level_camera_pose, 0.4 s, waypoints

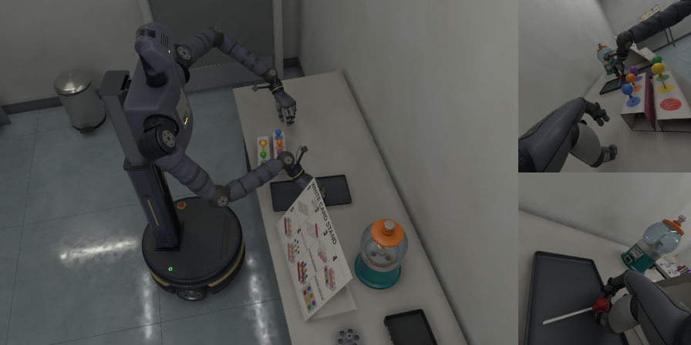R 147 1665 1209, 18 98 -7, 79 -19 -58, 20, tips 15 30 124, 24 64 125, 6 65 125, -10 40 60, -21 40 55. L 31 1620 1614, 10 92 -39, -55 37 75, 42, tips 15 -18 124, 23 -76 125, 7 -75 125, -10 -40 66, -21 -39 59. Base. Camera 2453, -4 78 63, 100 6 0
R537916552518598493579481442020t500500500i500500500m500500500r500500500l500500500 L508905654510592461445537575042t500500500i500500500m500500500r500500500l500500500 B500500500

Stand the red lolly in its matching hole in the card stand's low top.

R537906552518598493579481442005t501517495i499490497m500491497r500501497l500501497 L508905653510592461445537575042i500499500l500500499
